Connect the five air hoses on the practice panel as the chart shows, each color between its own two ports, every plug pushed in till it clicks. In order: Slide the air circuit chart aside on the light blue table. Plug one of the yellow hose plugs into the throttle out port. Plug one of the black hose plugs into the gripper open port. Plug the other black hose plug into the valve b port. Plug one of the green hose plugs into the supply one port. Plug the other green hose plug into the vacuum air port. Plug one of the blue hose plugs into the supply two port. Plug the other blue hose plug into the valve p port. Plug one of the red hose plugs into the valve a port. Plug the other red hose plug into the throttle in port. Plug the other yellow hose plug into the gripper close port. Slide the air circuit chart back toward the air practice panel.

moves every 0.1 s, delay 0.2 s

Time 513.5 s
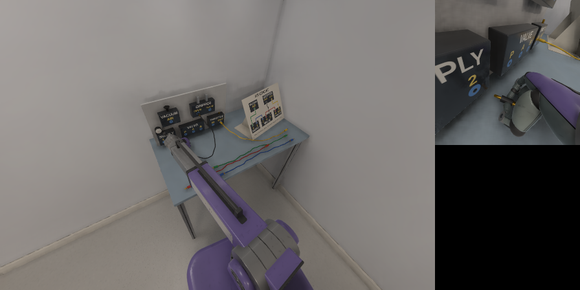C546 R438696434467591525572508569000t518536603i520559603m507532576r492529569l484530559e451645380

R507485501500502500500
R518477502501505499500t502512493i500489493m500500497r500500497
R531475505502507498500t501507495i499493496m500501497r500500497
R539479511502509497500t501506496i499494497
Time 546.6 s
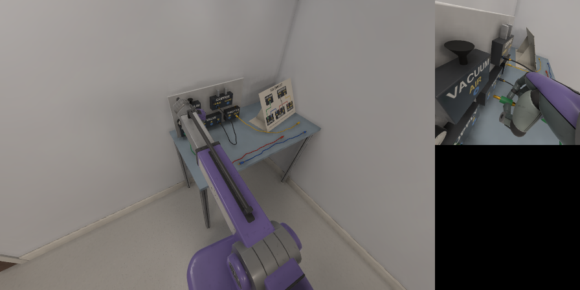C546 R469648449481592535588500547000t517536604i519558603m507532570r492528564l483530556e467606392

Rt500506495i502492495
R502499500t500504496i501494496
R502499500500500501500i499495497
Ri500494497
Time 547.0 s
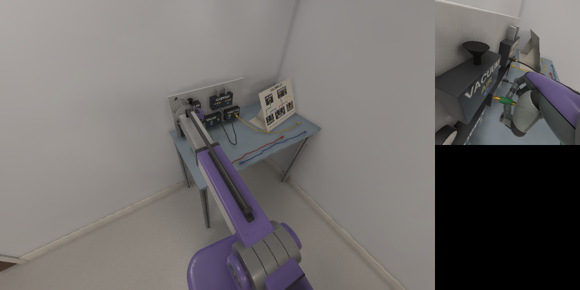C546 R466648451481591535587499549000t516536604i522558603m507533570r492528564l483530556e465607394

hold
hold
hold
hold
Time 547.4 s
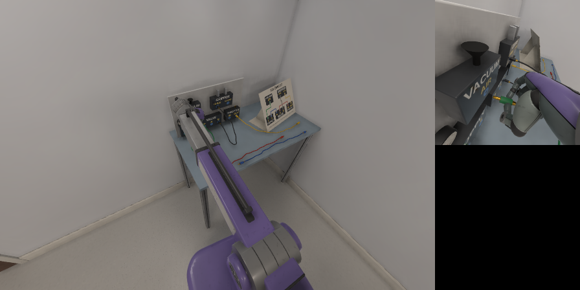C546 R467648451480591535587500549000t516536604i520559604m507532569r492528564l483530556e466607395

hold
R502499500
hold
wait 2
R499498505496505498500
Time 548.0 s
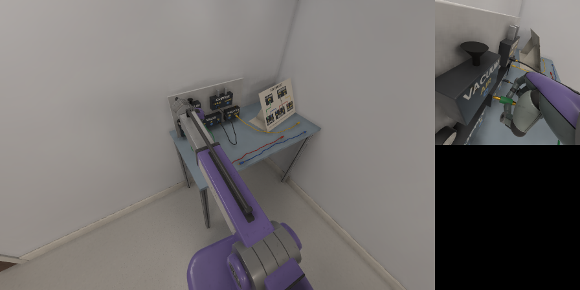C546 R467648452480591535587500549000t516536604i520559604m507532569r492528564l483530556e466607395

R497498510493509496500
R496498511494508497500i500492495
R497498507t500504497
R499498505
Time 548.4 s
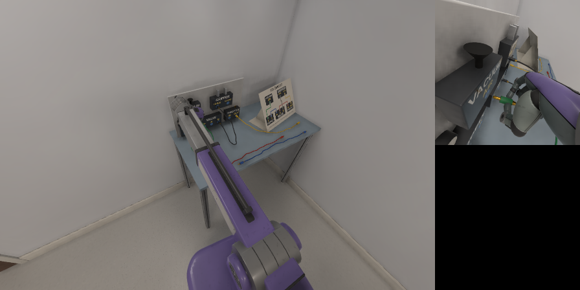C546 R466648454485594531591500542000t516536604i520559604m507532569r492528564l483530556e461605402

R499499504
R500499502t501504497
Ri502492495
Rt502506496i502490494
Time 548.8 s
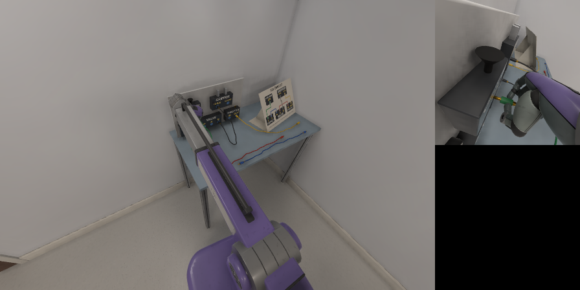C546 R465648456486594530591500541000t515536604i519559603m507532569r492528564l483530556e460605404

Rt502508495i502489493
Rt502509495i502488493
R501499499t503511493i503486491
R503499496t503512493
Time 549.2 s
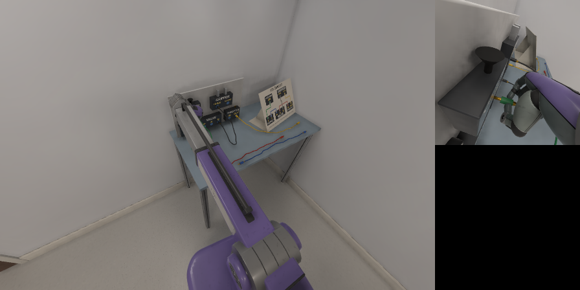C546 R465648456486594531591500541000t515536604i519559603m507532569r492528564l483530556e460605404

R504499493t503512492
R505499493t502508494i501490494
R504499495t502504497i501494497
R502499497t501504497
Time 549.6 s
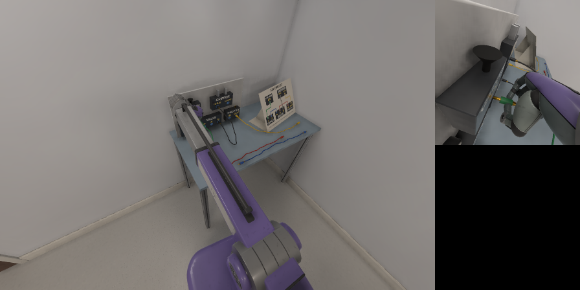C546 R466648455486594531591500541000t515536604i520558603m507532569r492528564l483530556e461605403

hold
Ri501493496
hold
hold
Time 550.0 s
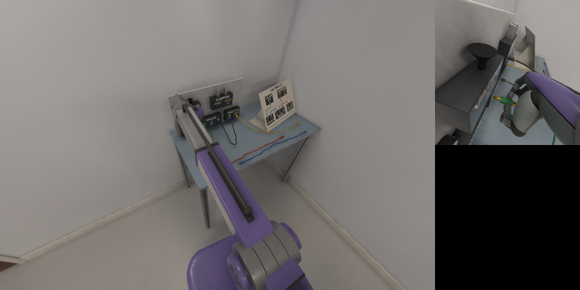C546 R466648454486594531591500541000t516536605i520559603m507532569r492528564l483530556e461605401

hold
hold
hold
hold
hold
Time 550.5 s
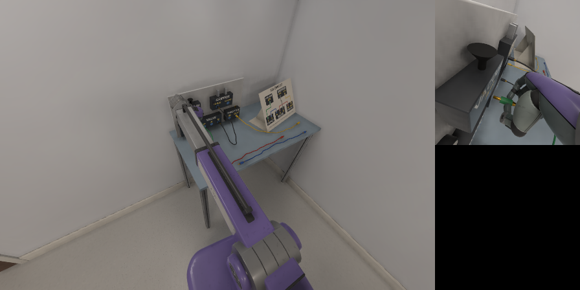C546 R466648454486594531591500541000t516536605i519559603m507532569r492528564l483530556e461605401

R499497501
R498496502501500500500
R497497503
R498498503
R498499504
R499499504
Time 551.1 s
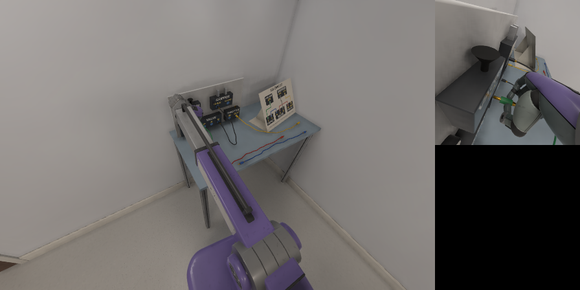C546 R465648455486594531591500541000t516536605i519559603m507532569r492528564l483530556e460604402

hold
hold
R501498499
hold
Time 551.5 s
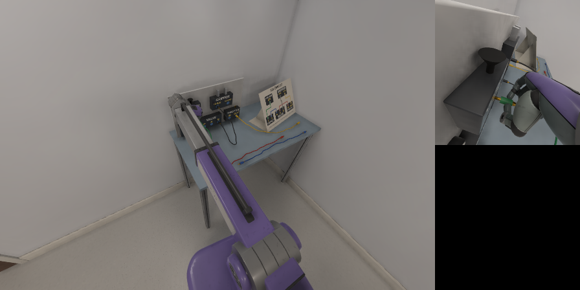C546 R464648456486594531591500541000t515536605i519559603m507532569r492528564l483530556e459605404

hold
hold
hold
R499499501t501508494i502490494m500500501
R498500502
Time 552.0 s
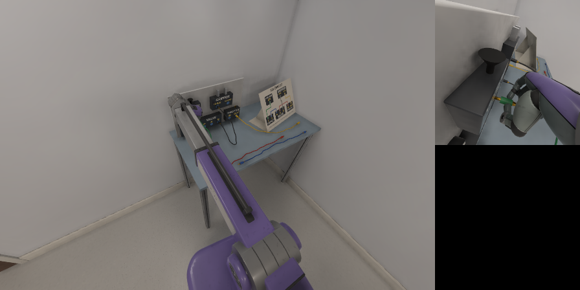C546 R464648456486594531591500541000t515536605i519559603m507532569r492528564l483530556e459604404

R497500503t501509494i502489493
R497500504t502511493i503487492
R497499504t503513491i503486490
R497500504t503515490i501485490
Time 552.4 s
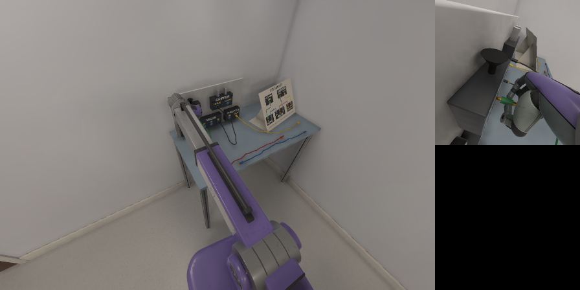C546 R464648457486594531591500541000t515536604i521558603m507532570r492528564l483530556e458605405

Rt504517488i503483488
Rt505519486i504481486
Rt505520485i504481485
hold
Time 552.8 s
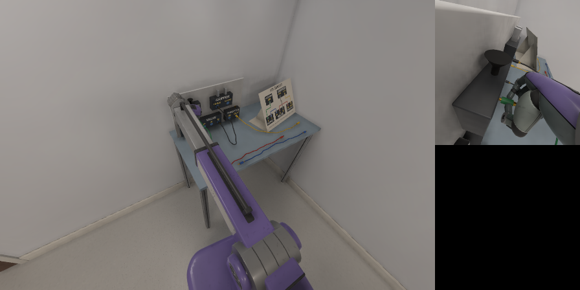C546 R463648458486594531591500541000t514537604i520558602m507532570r492528564l483530556e458605406

hold
R496500502
R494501503
R494501504
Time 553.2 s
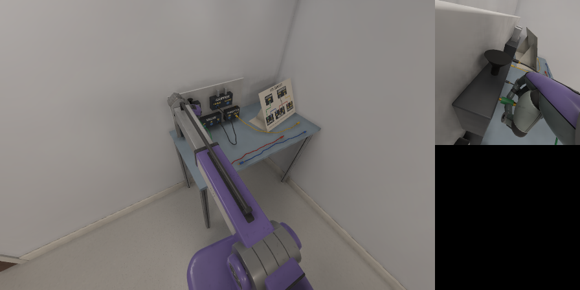C546 R463648458486594532591500541000t514537604i520557602m507532570r492528564l483530556e458605406

R494501505
R493502506
R493502506
R492503506t507519485i504481486
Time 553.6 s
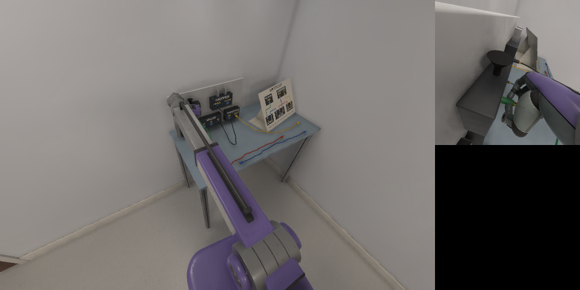C546 R462648459486594532591500540000t513538604i519558602m507532570r492528564l483530556e456605407

R493502506
hold
hold
hold
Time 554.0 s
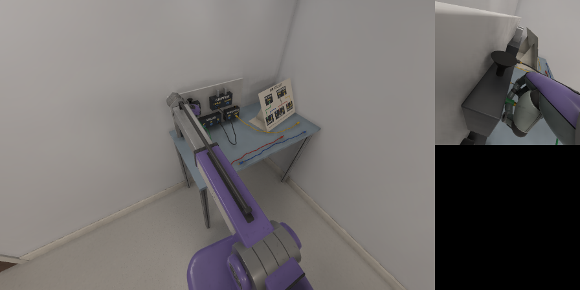C546 R461648460486594532592500540000t514538604i519558602m507532570r492528564l483530556e456605408

hold
R496502501t504511493i502490494r500500499
R497502498t501500500i500499500r500500501l501500500
R497502497t500499500i500501500r499500500l499500500
Rr500500499l499500500
R498501499t499498500i499499500r500500499l500500501
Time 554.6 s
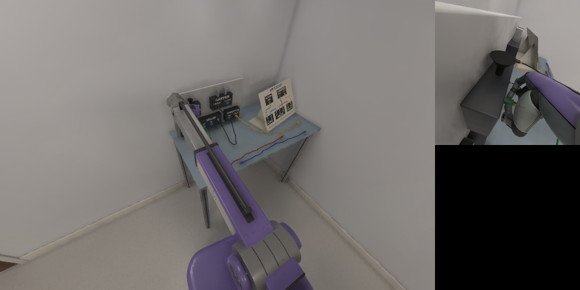C546 R461648459486594532591500541000t514538604i520559603m507532570r492528565l483530556e456605407

Ri499499500l501500500
Rt499495501i499502501m500500501r500500501l501500501
R500500497t502495500i499504502m500500506r500501505l501499505
R506494490500499500500t503495499i499505502m500502511r500501505l500500508
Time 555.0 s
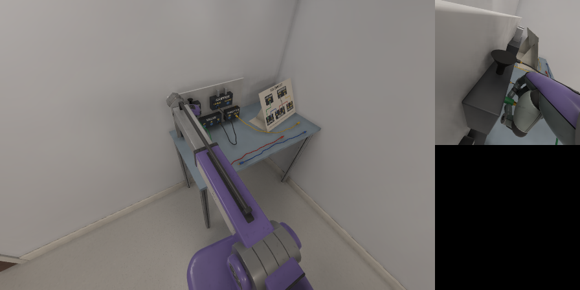C546 R461648459486594532591500541000t514535604i519562603m507532570r492528565l483530556e456605406

R516488481500497501500i499504502m500502507r500501504
R531483475502493502500t502499500m500501504r499502507l499502509
R544484472503488503500i500499500m500501503r499502506
R550489473503485503500r499502506
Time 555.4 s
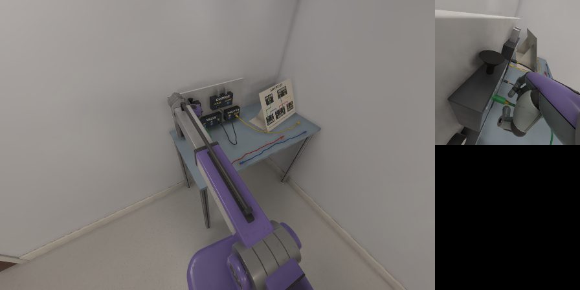C546 R465645454485594531590500544006t516530604i518567605m507534579r492529571l483530563e460603402

R550494472502482503500t501500500m499501503
R544499473501481503500m499501503l500501502
R540504472500480502500m499501503l500501502
R536508472500480501500m500501503
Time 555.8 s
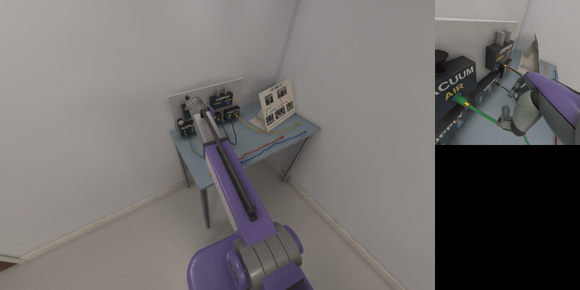C546 R485642442472592529576502565005t517530604i518566605m506535582r491532578l482532569e489601383

R534509473499481501500m500501503
R533510473499481501500m500501503
R532510473499480501500m500501502
R532510473499480501500
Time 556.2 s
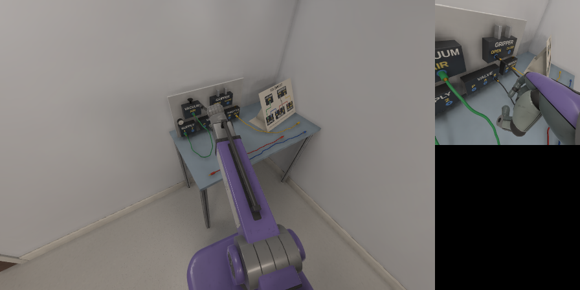C546 R497645432465591521558504581006t518530604i518566605m506535585r491532578l482532570e505603374

R532510475499480501500
R532510476498480500500
R532511477498480500500
R532513480499480500500
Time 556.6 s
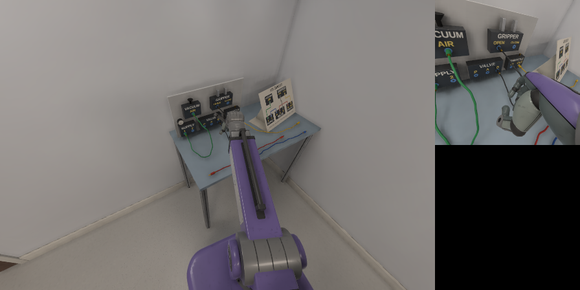C546 R509649421460591509533505594006t518530604i518566605m506536587r491532578l482532570e523607365

R532517482499480500500
R532521482499480500500
R531524480499480500500
R531529480499480500500
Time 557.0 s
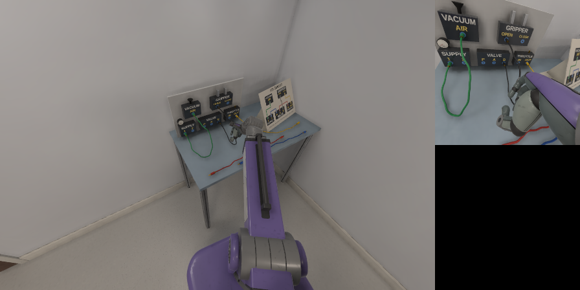C546 R522656413459591497506506600006t518530604i518566605m506536587r491532578l482532570e540611361

R529533481499480500500
R528536483499480499500
R528537485499480499500
R527537487500481499500
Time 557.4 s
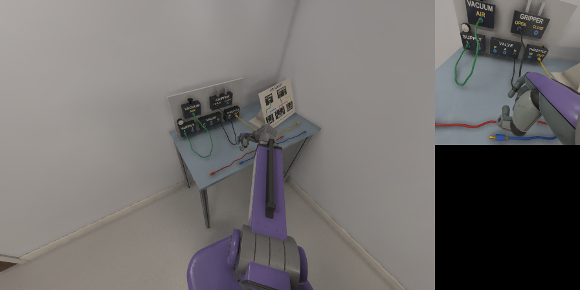C546 R534668404461591485479507597006t518530604i518566605m506536587r491532578l482532570e554620361

R525533490500483500500
R517522494500488500500
R508511497499494499500
hold
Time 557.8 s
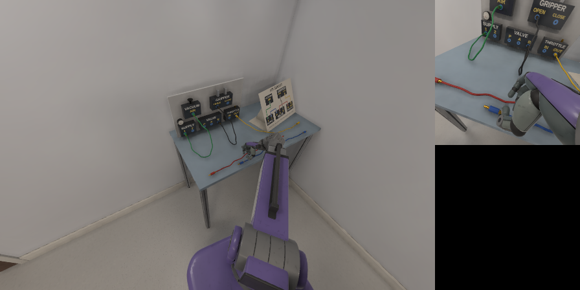C546 R544682399466591476455507589006t518530604i518566605m506536587r491532578l482532570e567632364

hold
R500499500500500500500
hold
hold
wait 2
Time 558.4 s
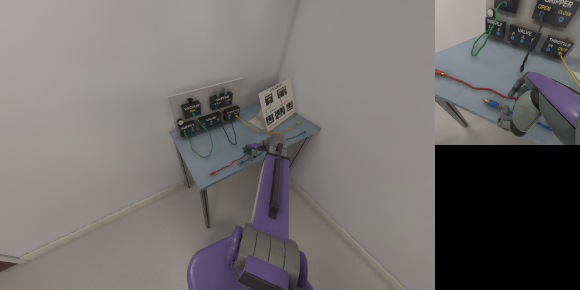C546 R546684399468591474452508587006t518530604i518566605m506536587r491532578l482532570e569635366

R499500500
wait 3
R491511495
R484521492
R483524491
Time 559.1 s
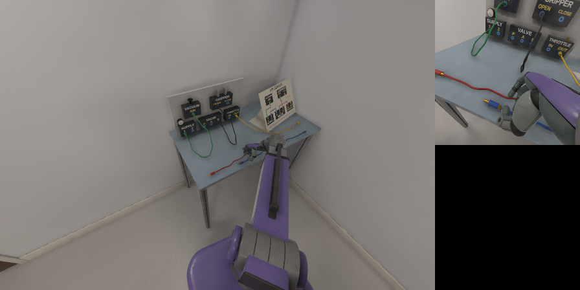C546 R545684399468591474452508588006t518530604i518566605m506536587r491532578l482532570e569635366

R488520494
R493516496
R497513498
R499507499
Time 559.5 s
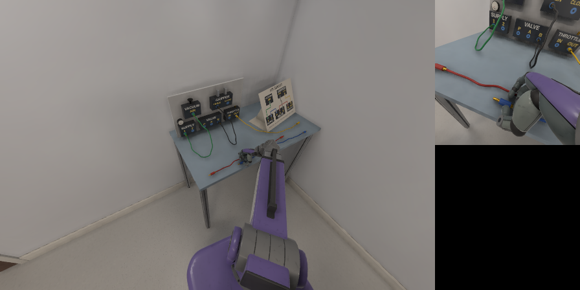C546 R539694396468591474452508587006t518530604i518566605m506536587r491532578l482532570e564641363

hold
Rt500503500i500498502
Rt500505500i500497501
hold
Rt500504500i500497501
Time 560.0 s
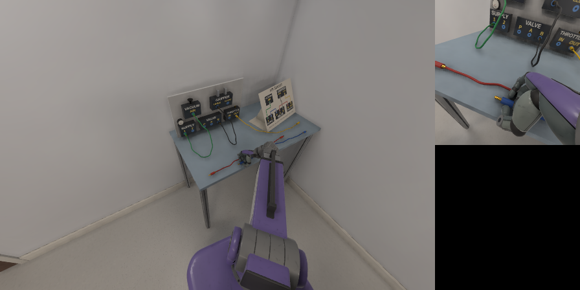C546 R539696396467591475452507588005t518530604i518564603m506536587r491532578l482532570e563644363

Ri500497501
Rt500500499i500499501
Rt500506496i501494497m500499497r500499497l501500498
Rt501513493i502489494m500498496r500499496l502499496
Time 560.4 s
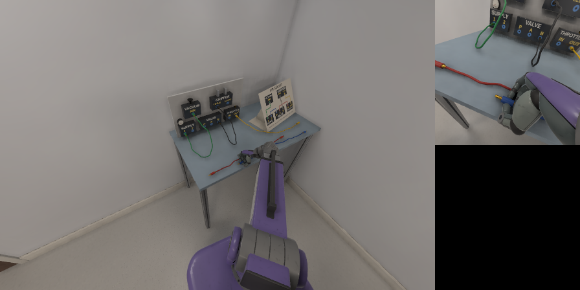C546 R539696396468591475452508588000t518534604i519560603m506536587r491532578l482532570e563644363

Rt501515492i502487493m500498496
Rm500498496r500499496l502500496
Ri502487493m500498496r500499496l502500496
Rt501515492m500498496r500499496
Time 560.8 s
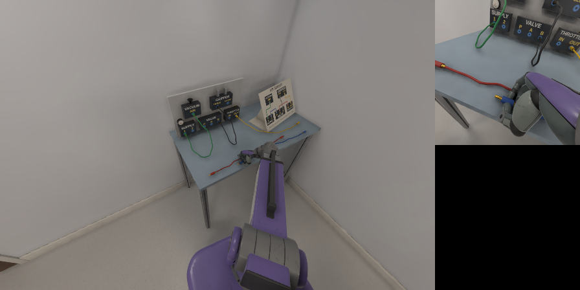C546 R539696396468591475452508588000t518535603i519558603m506535584r491531575l483531567e563644362

Rm501499496r500499496l501499496
Rm501499496r500499496l500499496
R500501499i501486492m500499496r500499496
R499495499m500499496r500499496l500500497
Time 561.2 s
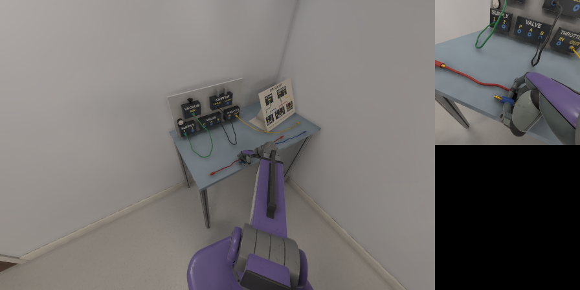C546 R539696396468591474452508588000t518536604i521558603m506533580r491530572l484531562e563644363

R497488499500501500500m500499496r500500496
R489476500500503500500t502513492i501488492m500499496r500500496
R479470501500505500500t502508495i501492495m500500496r500500496l500500499
R467474510500508500500t502507496i500493496r500500496
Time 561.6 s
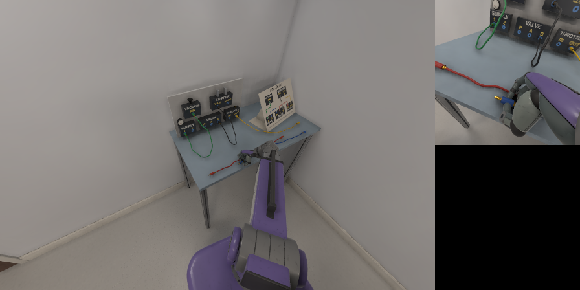C546 R538694395468591474453508588000t517536604i520558604m507532575r491529568l483531558e563642362

R459482520500511501500t502508495i499492496m500501498
R454490529500513501500t501510494i500490494m500501498
R454495532501513501500t501511493i501489493
R453497534501514500500t501513492i502487492
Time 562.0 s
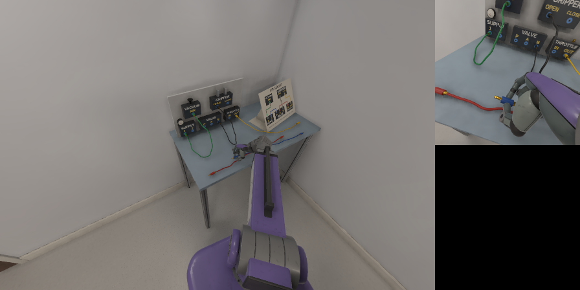C546 R526684400466591478462508592000t517536605i520559604m507532571r492529565l483531556e552634362

R452497535501514500500t502514491i503486491
R452496535501514501500
R453497534501514501500
R454497534500517500500
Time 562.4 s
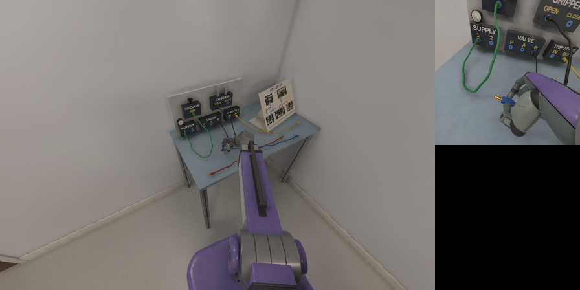C546 R507682413462591484480509598000t517536604i520559604m507533570r492529564l483531556e535633370

R456498533500519500500
R460499529500520500500
R464500526499521501500
R468501523499521501500
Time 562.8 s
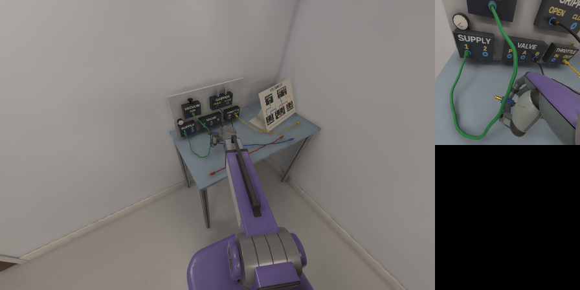C546 R489681427459591492502509600000t517536604i519558604m507533570r492529564l483531556e516632378

R470501521499521500500
R472501519499521500500
R475501518498521500500
R479501516498520501500
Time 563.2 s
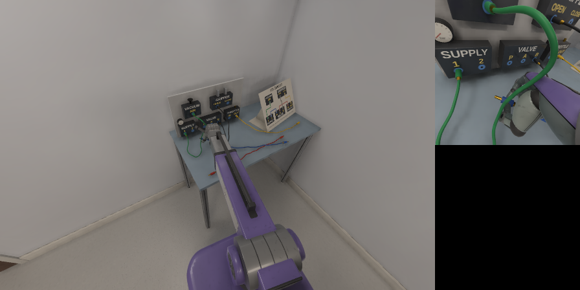C546 R475682437458591502529511595000t517536604i519558604m507533570r492529564l483531556e498632384

R482501514499520501500
R486500510499521501500
R490500508499521501500
R493500506499521501500
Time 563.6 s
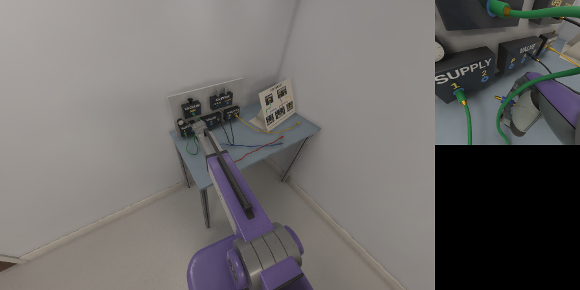C546 R466683444459590512555514583000t517536604i519558604m507533570r492529564l483531556e484633390

R494500505499520501500
R495500504499519501500
R495500504499517500500
R497499502499512500500
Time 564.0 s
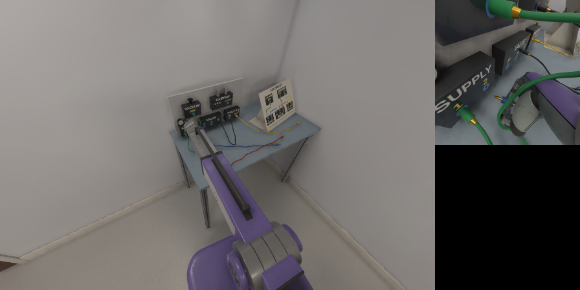C546 R463683448462590523576516563000t517536604i519558604m507533570r492529564l483531556e473633393

R499499501499506500500
hold
hold
hold
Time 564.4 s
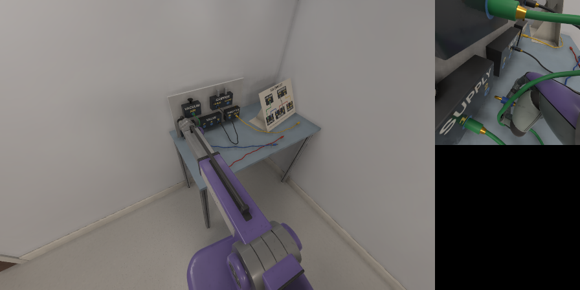C546 R461683449466590528586517549000t517536604i519558604m507533570r492529564l483531556e467633396

hold
hold
R502498499
hold
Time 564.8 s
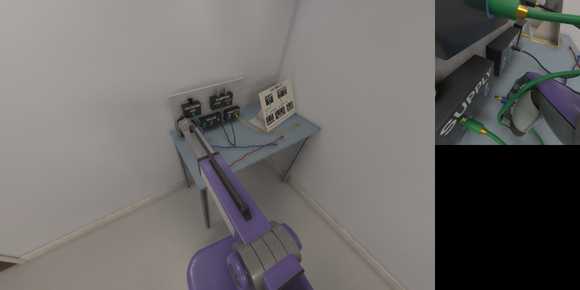C546 R461683449466590528586517549000t517536604i519558604m507533570r492529564l483531556e467633396

hold
hold
hold
hold
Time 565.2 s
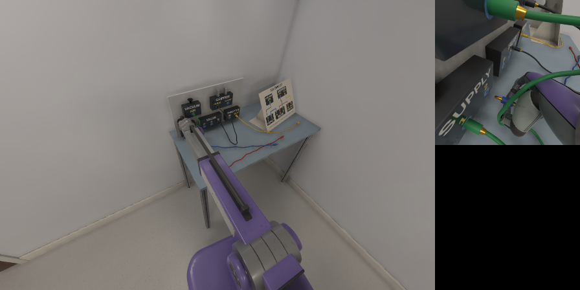C546 R462683449466590528586517549000t517536604i519558604m507533570r492529564l483531556e468633396

hold
hold
hold
hold
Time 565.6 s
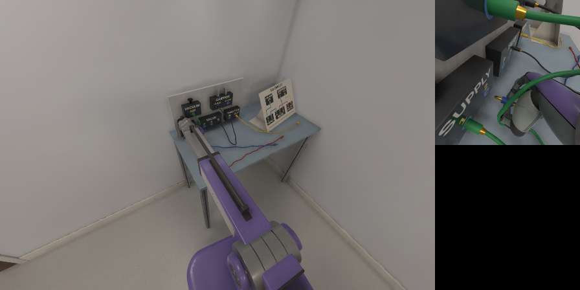C546 R462683449466590528586517549000t517536604i519558604m507533570r492529564l483531556e468633396

R500498501500501500500
R498498506499503500500
R495497511498504499500
R495498511498503499500
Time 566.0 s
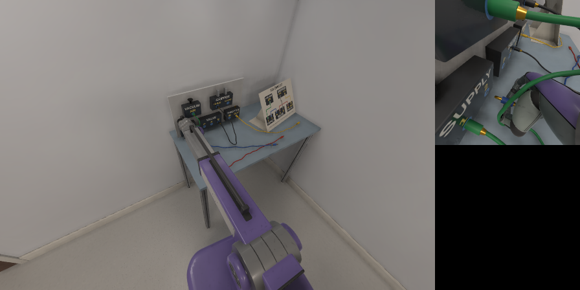C546 R461683449467590528586517548000t517536604i519558604m507533570r492529564l483531556e467633396

R496498508
R498499505
R498498503
hold
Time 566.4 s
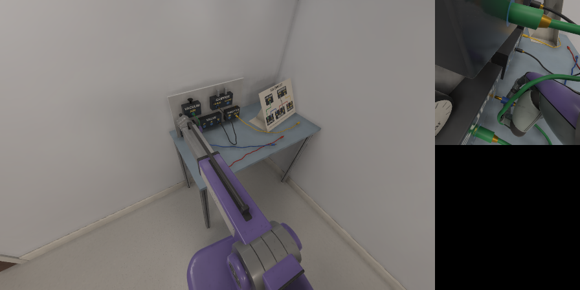C546 R459683453468591527588517545000t517536604i519558604m507533570r492529564l483531556e464632401

hold
R501499500
hold
hold
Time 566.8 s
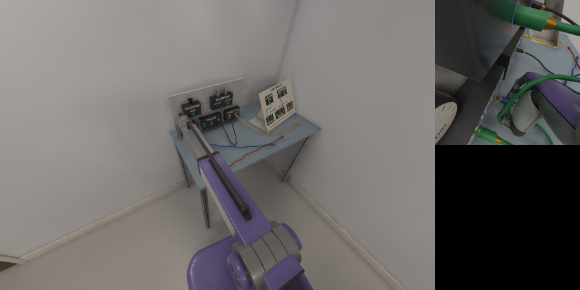C546 R459683454468591527588517545000t517536604i519558604m507533570r492529564l483531556e463632402

hold
R499498501t504521486i504481486l501500501
R498498503t504522484i505480484
R497498504t504523484
R497499504i505480484
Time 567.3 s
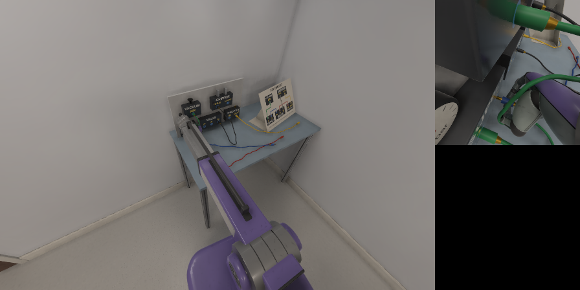C546 R459683455468591527588517545000t516536604i519558604m507533570r492529565l483531556e463632403

R497499504
hold
R498499502
R499499502500500500500
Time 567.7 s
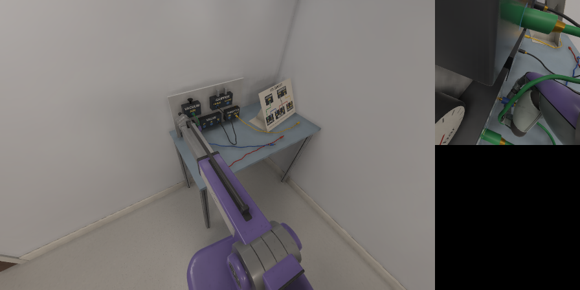C546 R458683456468591527588517545000t516537604i519558603m507533570r492529565l483531556e462632404

hold
hold
R497499503
R496499505
R496500506
